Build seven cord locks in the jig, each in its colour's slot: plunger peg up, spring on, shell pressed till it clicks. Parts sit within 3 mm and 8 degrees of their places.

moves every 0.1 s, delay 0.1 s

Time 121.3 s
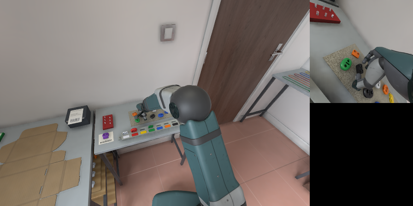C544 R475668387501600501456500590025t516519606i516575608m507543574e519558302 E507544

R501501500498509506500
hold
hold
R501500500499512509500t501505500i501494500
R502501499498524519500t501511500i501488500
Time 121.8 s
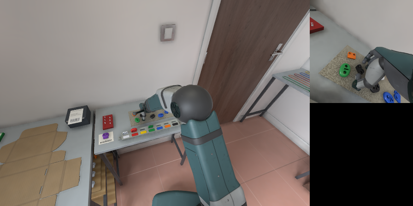C544 R475668387487599497476500597025t516519606i516575608m507543574e520558302 E507544

R503501499499528525500t501511500i501488500
R502502499501526526500i501495500
R502504498504524528500t500499500i500499499
R502505498506520527500t500496499i501498498m500500498
R502503499504512518500t500499500i500498500m499500500
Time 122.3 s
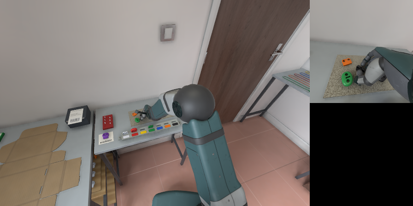C544 R475669387443581515524499597009t517529607i518564608m507543574e521558303 E507544

Rt500503500
Rm500500501
Rt500501500i500499500
Rt500503500i500495500
Rt500504500i501495500
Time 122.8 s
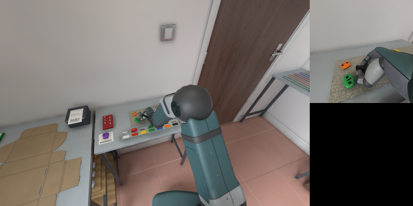C544 R475669387436574521531500595007t517530607i518562608m506543574e521559304 E507544

Rt500504500i501495500
Rt500504500i501495500
Ri500495500
Rt500503500i500495500
Rt500499499i500499499
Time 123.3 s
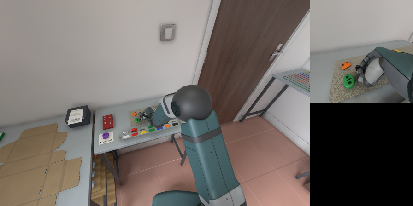C544 R474669387437574521531500595000t517535607i519554608m506543574e521559304 E507544

Rt500500498i500498498m500500498
R500500500500499498500m500500497
R499500500497491487500t501503499i501497499m500500497
R499499501494482475500m500500497
R499499501495476470500m500500497
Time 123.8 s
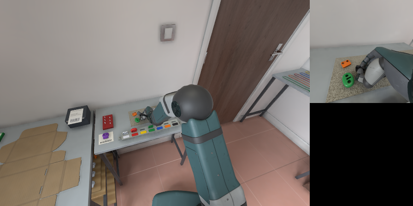C544 R475670387449586510519499598000t518535606i519553608m507543571e521558303 E507544

R500499500498472471500m500500497
R499499500501470473500i500497499m500500497
R499499500503468474500t500503499
R499500500506467476500
R499500500510467478500
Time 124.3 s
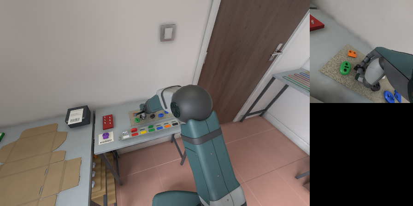C544 R476670387492600498469500595000t518535606i519552608m507544567e520558303 E507544

R499500500513467479500
R499500500513469481500
R499500499509480488500
hold
hold
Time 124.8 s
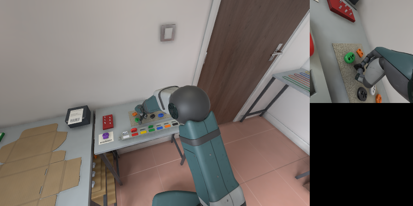C544 R477670387518596519429500570000t518536606i519553608m507544567e519558302 E507544

hold
Rt500505498i501496497m500501499
Ri501495497m500501498
R500496500m500500497
R502490500m500500497
R510484498500502500500t501505498m500501498
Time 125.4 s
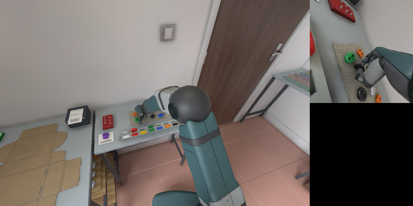C544 R477668387518596519429500570000t517536606i519552608m507544564e519557301 E507544

R520481496499504501500
R534483492499508501500
R547487490499511502500
R555491489499513502500
R557494488498514502500
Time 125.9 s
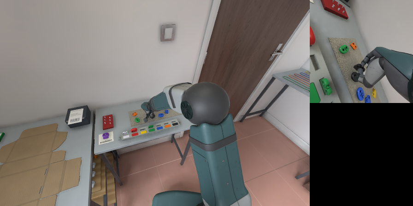C544 R490661384518597516437499577000t518536606i519553608m507545563e526550295 E507544

R558497488498514502500
R559500488499515502500
R556503489499514502500
R551506490499513502500
R537511493499509501500
